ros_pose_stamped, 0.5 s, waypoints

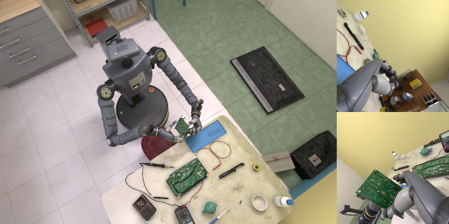R 584 -18 925, 14 94 -30, 99 -14 1, 96, tips 15 -12 123, 21 105 124, 4 106 125, -12 107 122, -28 104 103. L 624 17 922, 0 -94 34, -100 0 0, 5, tips 16 -36 123, 24 -56 125, 7 -56 125, -10 -43 56, -22 -41 51. Base. Camera 847 -287 2137, -31 22 -93, 65 76 -4
right_pose: {position: {x: 0.5838, y: -0.0176, z: 0.9254}, orientation: {x: -0.608, y: -0.531, z: -0.449, w: 0.383}}
right_gripper: {position: 0.0960}
right_thumb: {thumb_x: 0.0153, thumb_y: -0.0120, thumb_z: 0.1229}
right_index: {index_x: 0.0209, index_y: 0.1053, index_z: 0.1244}
right_middle: {middle_x: 0.0042, middle_y: 0.1064, middle_z: 0.1251}
right_ring: {ring_x: -0.0123, ring_y: 0.1072, ring_z: 0.1218}
right_little: {little_x: -0.0280, little_y: 0.1036, little_z: 0.1027}
left_pose: {position: {x: 0.6242, y: 0.0165, z: 0.9225}, orientation: {x: 0.407, y: -0.406, z: 0.579, w: 0.578}}
left_gripper: {position: 0.0049}
left_thumb: {thumb_x: 0.0163, thumb_y: -0.0363, thumb_z: 0.1233}
left_index: {index_x: 0.0241, index_y: -0.0563, index_z: 0.1255}
left_middle: {middle_x: 0.0067, middle_y: -0.0560, middle_z: 0.1246}
left_ring: {ring_x: -0.0102, ring_y: -0.0428, ring_z: 0.0562}
left_little: {little_x: -0.0219, little_y: -0.0415, little_z: 0.0511}
base: {forward: 0.0000, left: 0.0000, turn_left: 0.000}

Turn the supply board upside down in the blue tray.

right_pose: {position: {x: 0.5852, y: -0.0070, z: 0.9221}, orientation: {x: -0.605, y: -0.533, z: -0.451, w: 0.382}}
right_thumb: {thumb_x: 0.0153, thumb_y: -0.0075, thumb_z: 0.1234}
right_index: {index_x: 0.0209, index_y: 0.1037, index_z: 0.1247}
right_middle: {middle_x: 0.0042, middle_y: 0.1039, middle_z: 0.1251}
right_ring: {ring_x: -0.0123, ring_y: 0.1047, ring_z: 0.1218}
right_little: {little_x: -0.0280, little_y: 0.1025, little_z: 0.1036}
left_pose: {position: {x: 0.6235, y: 0.0160, z: 0.9232}, orientation: {x: 0.408, y: -0.405, z: 0.579, w: 0.579}}
left_gripper: {position: 0.0000}
left_thumb: {thumb_x: 0.0223, thumb_y: -0.0813, thumb_z: 0.0953}
left_index: {index_x: 0.0174, index_y: -0.0288, index_z: 0.1100}
left_middle: {middle_x: 0.0043, middle_y: -0.0319, middle_z: 0.1091}
left_ring: {ring_x: -0.0106, ring_y: -0.0423, ring_z: 0.0559}
left_little: {little_x: -0.0215, little_y: -0.0415, little_z: 0.0510}
